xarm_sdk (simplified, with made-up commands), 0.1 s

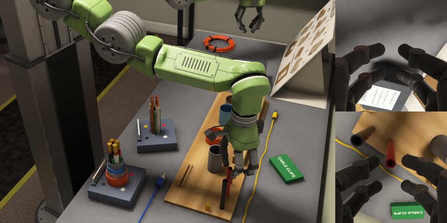R 628 -90 913, 0 0 -100, -76 65 0, 26, tips 18 -21 147, 18 21 147, -18 21 146, -18 -20 146. L 354 575 957, 0 -1 -100, 82 58 0, 15, tips 18 16 147, 18 -15 147, -18 -15 147, -18 15 147. Base. Camera 872 -772 1626, -44 66 -61, 83 55 0
right.set_servo_cartesian([627.6, -89.6, 913.3, -179.9, 0.0, -130.3])
right.set_gripper_position(174)
right.move_thumb(18.3, -21.1, 147.0)
right.move_index(18.4, 20.8, 146.8)
right.move_middle(-18.4, 20.5, 146.4)
right.move_ring(-18.4, -20.2, 146.2)
left.set_servo_cartesian([354.1, 575.0, 957.3, -179.8, 0.5, 125.2])
left.set_gripper_position(101)
left.move_thumb(18.4, 15.5, 146.6)
left.move_index(18.4, -15.4, 146.8)
left.move_middle(-18.4, -15.4, 146.8)
left.move_ring(-18.4, 15.4, 146.8)
base.move(0.0, 0.0, 0.0)

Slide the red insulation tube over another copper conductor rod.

right.set_servo_cartesian([627.8, -89.5, 913.3, -179.9, 0.0, -130.3])
right.set_gripper_position(102)
right.move_thumb(18.3, -15.1, 147.0)
right.move_index(18.4, 15.8, 146.8)
right.move_middle(-18.4, 15.5, 146.4)
right.move_ring(-18.4, -16.2, 146.2)
left.set_servo_cartesian([354.3, 574.9, 957.4, -179.8, 0.5, 125.2])
left.set_gripper_position(103)
left.move_thumb(18.4, 16.2, 145.9)
left.move_index(18.4, -15.7, 146.9)
left.move_middle(-18.4, -15.7, 146.9)
left.move_ring(-18.4, 15.7, 146.9)
base.move(0.0, 0.1, 0.0)
